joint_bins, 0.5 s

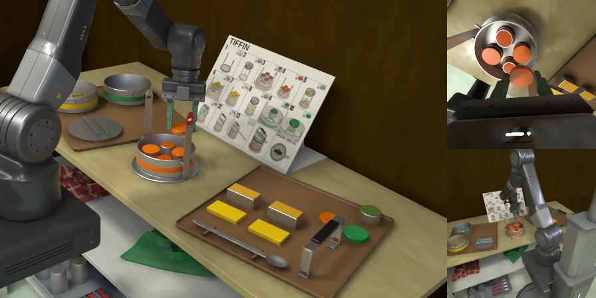R joints -14 39 92 -6 58 -28, 513 23 893, -12 -13 -98, 72 -70 0, 49. Torso joints 434. Base. Camera -431 -1011 1552, 65 60 -46, 71 -69 10

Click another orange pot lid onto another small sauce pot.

120 114 151 129 120 136 83 128 128 128 128
